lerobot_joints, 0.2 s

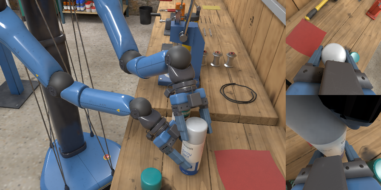R joints -28 36 59 -10 -38 11, 755 118 935, 79 31 -53, 36 -93 0, 67. L joints -6 40 83 6 -85 -8, 761 117 1048, 61 -17 -77, -27 -96 0, 68. Torso joints 664. Camera 1070 -318 1555, -64 49 -59, 61 79 0
{"right_j1.pos": -28.1, "right_j2.pos": 36.4, "right_j3.pos": 59.4, "right_j4.pos": -9.7, "right_j5.pos": -38.0, "right_j6.pos": 11.2, "right_grip.pos": 72, "left_j1.pos": -6.3, "left_j2.pos": 40.3, "left_j3.pos": 83.4, "left_j4.pos": 6.0, "left_j5.pos": -84.6, "left_j6.pos": -7.8, "left_grip.pos": 72, "t1.pos": 664.2}

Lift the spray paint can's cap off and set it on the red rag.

{"right_j1.pos": -28.1, "right_j2.pos": 36.6, "right_j3.pos": 57.9, "right_j4.pos": -9.6, "right_j5.pos": -38.1, "right_j6.pos": 11.2, "right_grip.pos": 61, "left_j1.pos": -6.3, "left_j2.pos": 41.1, "left_j3.pos": 84.5, "left_j4.pos": 6.1, "left_j5.pos": -86.0, "left_j6.pos": -7.7, "left_grip.pos": 62, "t1.pos": 664.3}
